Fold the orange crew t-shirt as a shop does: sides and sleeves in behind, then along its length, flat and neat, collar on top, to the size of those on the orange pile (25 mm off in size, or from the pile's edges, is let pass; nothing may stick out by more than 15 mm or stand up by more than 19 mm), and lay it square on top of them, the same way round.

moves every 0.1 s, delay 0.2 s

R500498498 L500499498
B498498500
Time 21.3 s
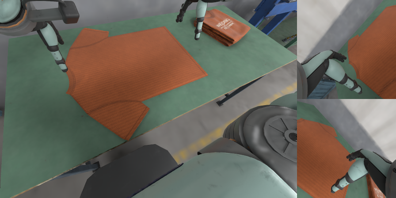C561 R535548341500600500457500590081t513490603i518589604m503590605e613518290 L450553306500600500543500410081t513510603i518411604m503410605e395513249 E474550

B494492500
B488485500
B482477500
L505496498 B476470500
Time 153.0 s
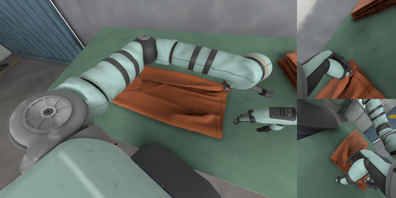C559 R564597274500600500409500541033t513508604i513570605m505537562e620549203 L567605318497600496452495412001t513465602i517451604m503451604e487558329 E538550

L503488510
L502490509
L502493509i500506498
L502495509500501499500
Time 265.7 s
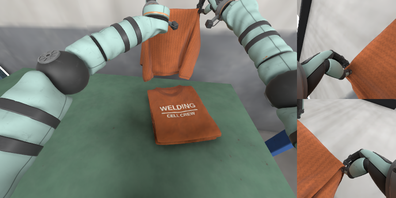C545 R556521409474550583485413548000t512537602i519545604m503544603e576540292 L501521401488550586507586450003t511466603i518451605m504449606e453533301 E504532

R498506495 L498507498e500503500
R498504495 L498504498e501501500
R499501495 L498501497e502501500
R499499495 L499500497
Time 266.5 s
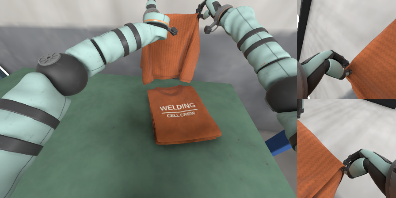C545 R556524409474550582485414548000t512537602i519545604m503544603e578543292 L501524401488550586507586450003t511466603i518451605m504449606e452534301 E504532

hold
hold
L497498497
hold
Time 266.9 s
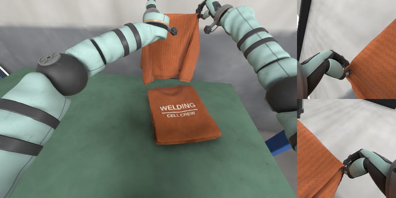C545 R556524409474550582485414548000t512537602i519545604m503544603e578543291 L501524401488550586507586450003t511466603i518451605m504449606e452534301 E504532

L498498497
hold
hold
hold
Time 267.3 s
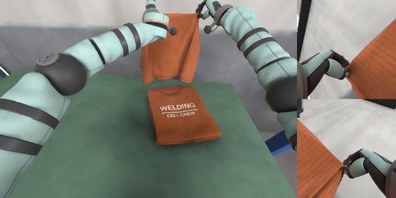C545 R556524409474550582485414548000t512537602i519545604m503544603e578543291 L501524400488550586507586450003t511466603i518451605m504449606e452534301 E504532

hold
hold
hold
hold
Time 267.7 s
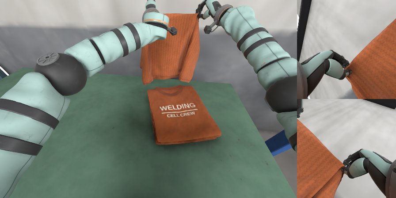C545 R556524409474550582485414548000t512537602i519545604m503544603e578543291 L501524400488550586507586450003t511466603i518451605m504449606e452534301 E504532

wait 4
R498499494 L499500497501500500500
R499501492 L499502495
R500504490 L500505494
R499506489 L501506492
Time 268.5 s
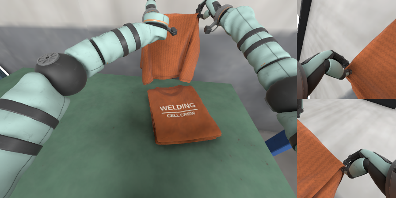C545 R556525408474550583485413548000t512537602i519545604m503544603e580544291 L501525400488550586507587451003t511466603i518451605m504449606e451534301 E504532

R499507488 L501507491
R499508486 L500508490
R499508484500499500500 L501507489
R498507482 L501507487
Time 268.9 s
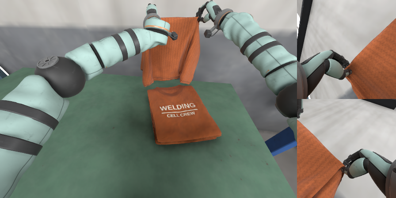C545 R557528405474550583485413548000t512537602i519545604m503544603e588546288 L501529397488550586507587451003t511466603i518451605m504449606e448537302 E504532

R499508480 L501507484
R500507478 L502506481
R501507477 L502507479e491506500
R501507476 L501507477
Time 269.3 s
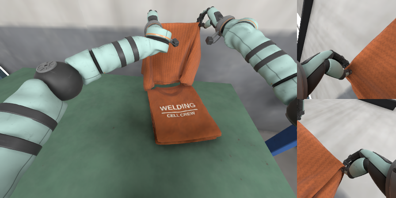C545 R558532399473550582485414548000t512537602i519545604m503544603e595555284 L503532392488550586507587451003t511466603i518451605m504449606e445540303 E504532

R501507476 L501507476500500500500
R501507476500500500500 L501508477
R501509477 L502508477
R501509478 L502509478
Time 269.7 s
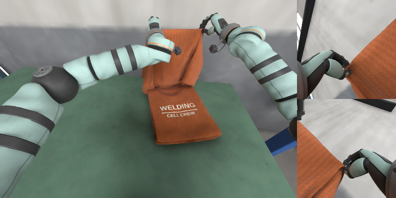C545 R559536389474550582485413548000t512537602i519545604m503544603e601565279 L504536382488550586507587451003t511466603i518451605m504449606e441544303 E504532

R502509479 L502510479e497509500
R501509480 L502510480
R501510480 L501510480499500500500
R501511480499500499500 L501510480
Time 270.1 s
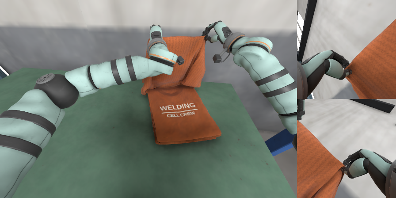C545 R560541380474550582485413548000t512537602i519545604m503544603e605573273 L505541373488550586507587451003t511466603i518451605m504449606e439549303 E504532

R501511480 L501512480
R501512480499500500500 L502512480499500500500
R501512481 L502512481
R501512481 L501513481e502513498
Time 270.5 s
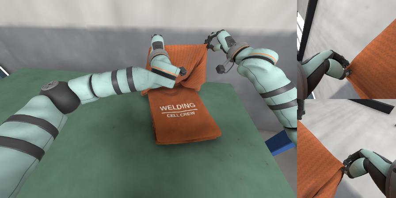C545 R561546371474551582484414549000t512537602i519545604m503544603e609579267 L506547365489551585507586450003t511466603i518451605m504449606e439556303 E504532

R501513481499500500500 L501513480e502513498
R501513481 L501513480499499500500e503515498
R502513481499499499500 L501514481
R501513481 L502513482499500499500
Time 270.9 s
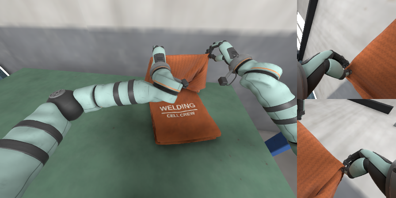C545 R562553364474552581485415550000t512537602i519545604m503544603e611585260 L507553357489551585507586449003t511466603i518451605m504449606e439563302 E504532

R501514481499500500500 L502513482
R501514481 L501514481
R501514482 L501515481499500500500
R501515482499500499500 L501515482
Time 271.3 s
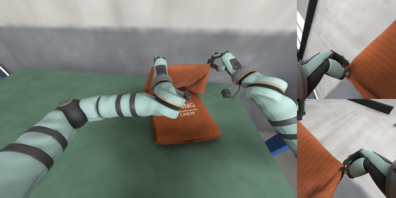C545 R563560355474553581484415551000t512537602i519545604m503544603e614590252 L508560349489553584507585448003t511466603i518451605m504449605e441571300 E504532

R501515482 L502515482e504515494
R501515482 L501515482e504514494
R501515482499500500500 L501516482499500500500e504516493
R501515483 L501516482e504518492
